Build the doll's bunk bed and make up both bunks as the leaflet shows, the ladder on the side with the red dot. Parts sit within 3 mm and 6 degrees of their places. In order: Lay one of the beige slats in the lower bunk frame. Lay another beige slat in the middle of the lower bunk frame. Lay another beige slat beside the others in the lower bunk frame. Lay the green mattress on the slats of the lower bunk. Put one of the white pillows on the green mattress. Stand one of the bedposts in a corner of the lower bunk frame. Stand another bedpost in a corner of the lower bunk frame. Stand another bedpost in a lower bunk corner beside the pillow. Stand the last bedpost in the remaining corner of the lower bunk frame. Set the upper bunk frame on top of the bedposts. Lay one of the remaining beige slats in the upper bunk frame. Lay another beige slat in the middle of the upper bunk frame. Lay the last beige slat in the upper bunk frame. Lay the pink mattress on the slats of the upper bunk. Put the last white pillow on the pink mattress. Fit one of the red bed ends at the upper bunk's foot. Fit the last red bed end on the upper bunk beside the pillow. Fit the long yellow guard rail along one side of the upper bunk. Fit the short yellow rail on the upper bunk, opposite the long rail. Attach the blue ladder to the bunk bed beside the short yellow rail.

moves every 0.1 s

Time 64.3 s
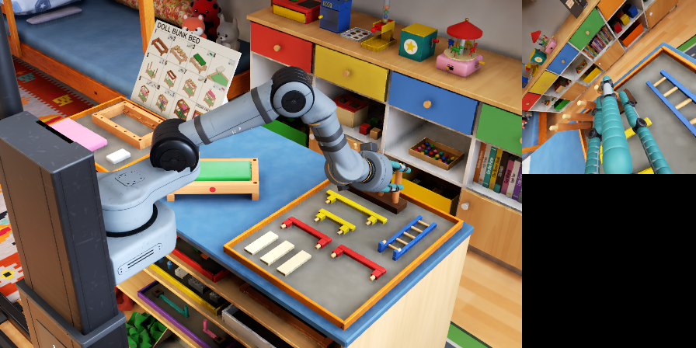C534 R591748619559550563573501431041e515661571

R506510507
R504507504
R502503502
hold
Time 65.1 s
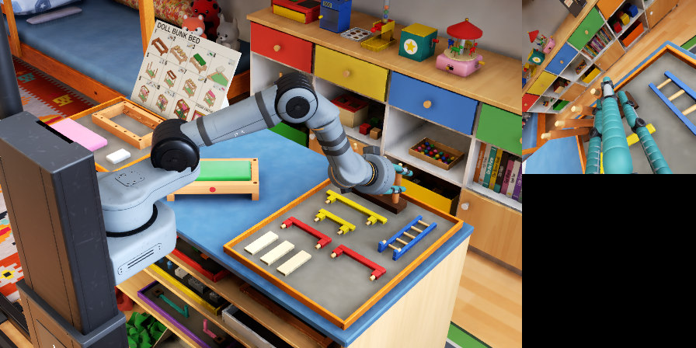C534 R593751622559550563573500431034e517665572

hold
hold
hold
hold
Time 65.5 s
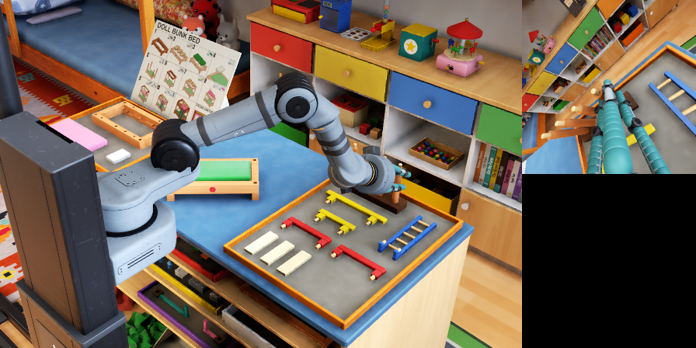C534 R593751622559550563573500431026e517665572

hold
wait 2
R500488500
R499475501
R496462502500498500500
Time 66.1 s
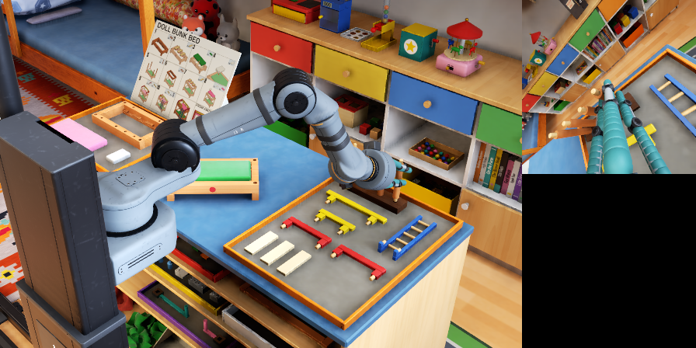C534 R593746622559550563573500431026e515660572

R494454503500497500500
R492450503500497500500e478466497
R490448504500496500500e475468497
R485449507500495500500e476468495
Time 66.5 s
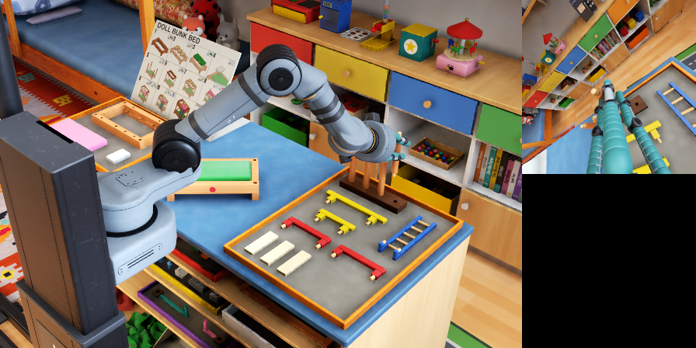C534 R590725623557550565576500435026e506646571

R479455510500493500500e478472494
R468473515501488500500e482481496
R456492521500484501500
R451505524500483500500
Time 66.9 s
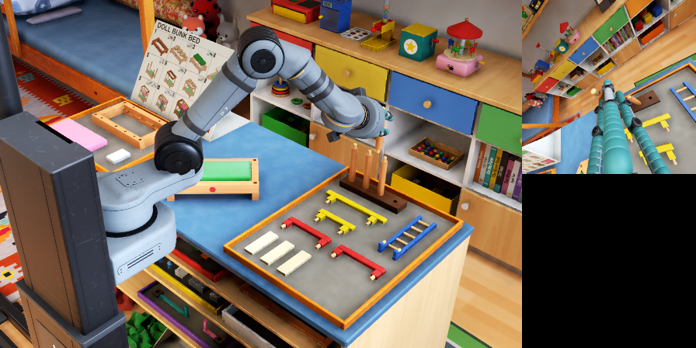C534 R576712629546551573585500447026e497637570

R450511524500483500500
R450514523501483501500
R450515523500482501500
R450515523500482501500
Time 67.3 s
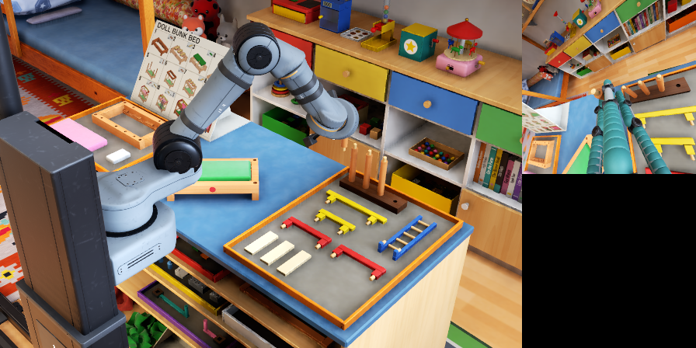C534 R554717639526550582595500470026e496636572

R449514523500483500500
R449514523500483500500
R450514523500483501500
R451514522500482501500
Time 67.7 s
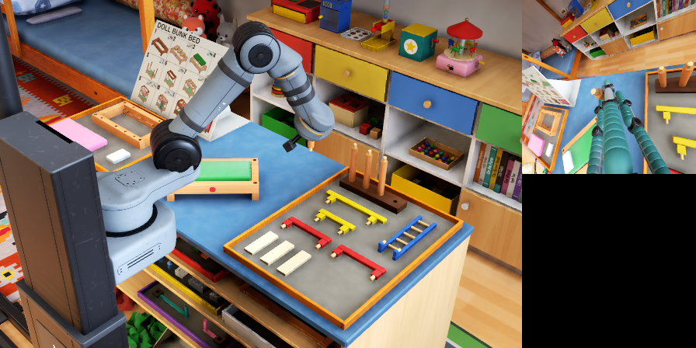C534 R532723649505550586600500495026e496638578

R451514521500483500500
R450514521500483500500
R450514522500483500500
R451514522500484500500
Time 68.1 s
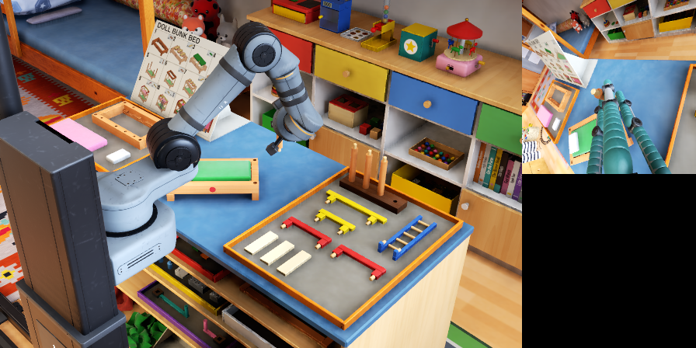C534 R510729659482550585598500520026e496641586

R455515519500485500500
R469518513500489500500
R485519506500494500500
R494514502
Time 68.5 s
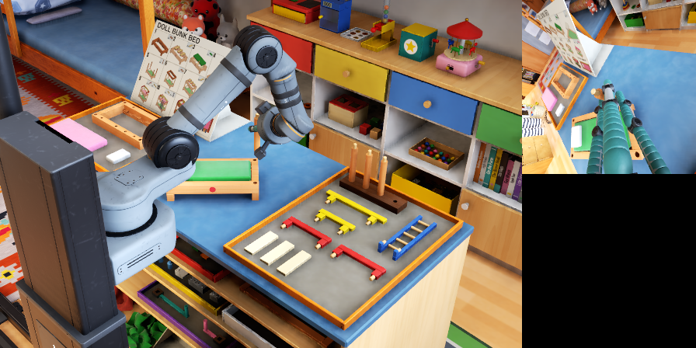C534 R496737665469550581593500536026e497646594

R498507501
R499502500499500500500
hold
R501500500
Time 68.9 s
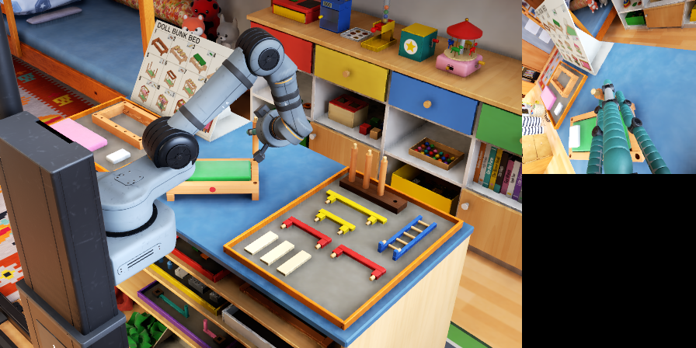C534 R496739665468550580593500537026e498647595

hold
hold
hold
R499501500
R497502500499500499500
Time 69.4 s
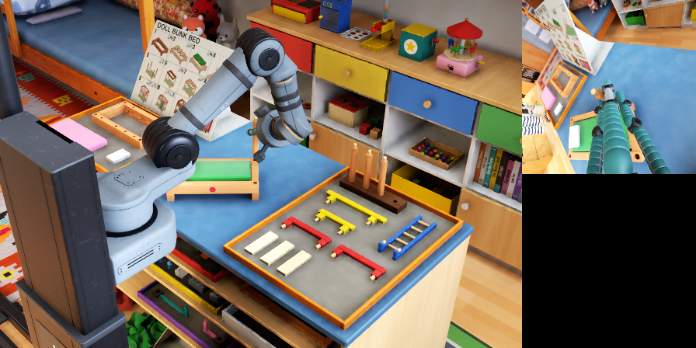C534 R495739665468550580593500537026e498648595

R497503500
R499504500
R500505500
R500505500
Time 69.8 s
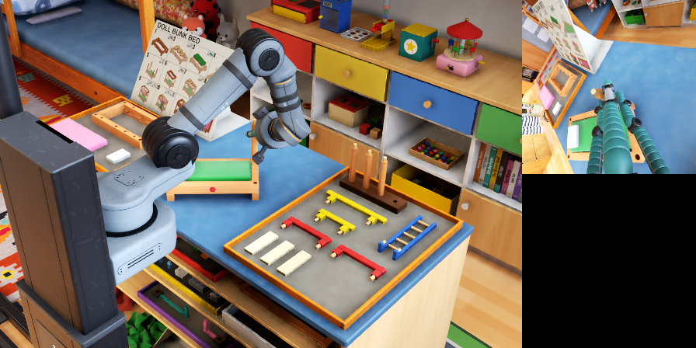C534 R495741665469551580593500537026e498648595

R500506500
R500507501
R500506500
R500505500
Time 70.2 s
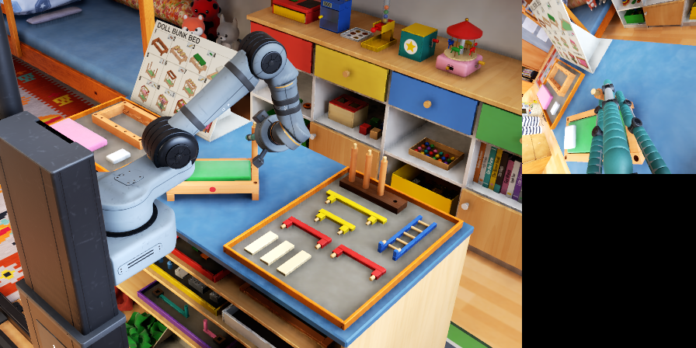C534 R495743665469551580593500537026e499650596

R500503500
R500502500
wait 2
R500500500
hold
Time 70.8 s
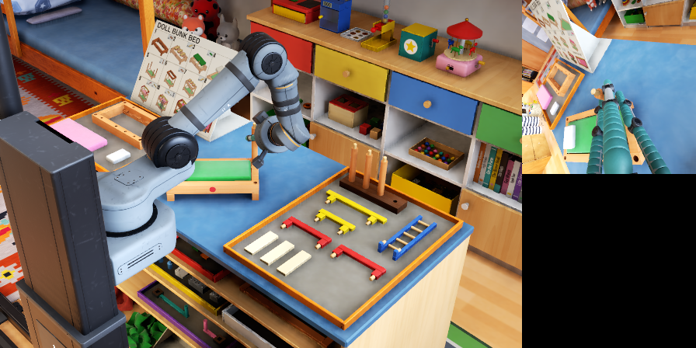C534 R495744665469551580593499537026e499651596

hold
hold
R500500500500500500515
hold
hold
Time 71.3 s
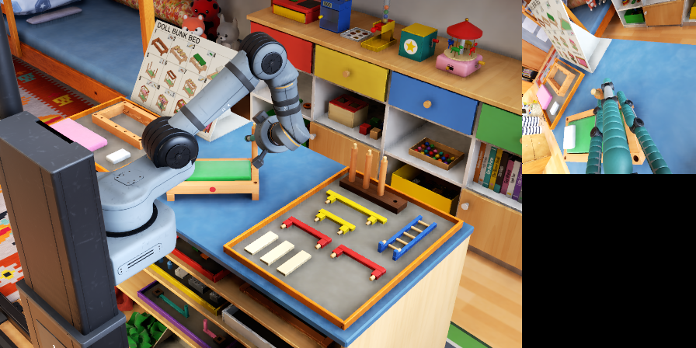C534 R495744665469551580593499537036e499651596

hold
hold
hold
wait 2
R503493492
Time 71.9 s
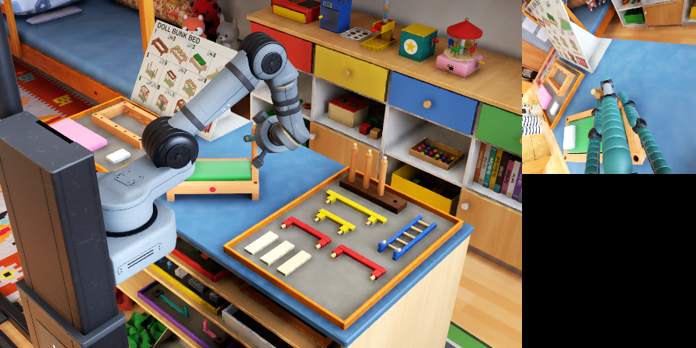C534 R495743665469551580593500537041e499651596

R507486483
R508480479
R508476482
R512468487500502501500
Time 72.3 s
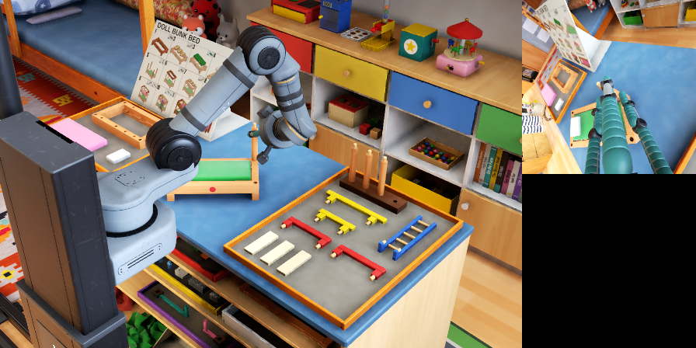C534 R499734657469551580593500536041e498644589

R519463491500507501500
R533476487500513500500
R546492482501518500500
R554501480501521500500
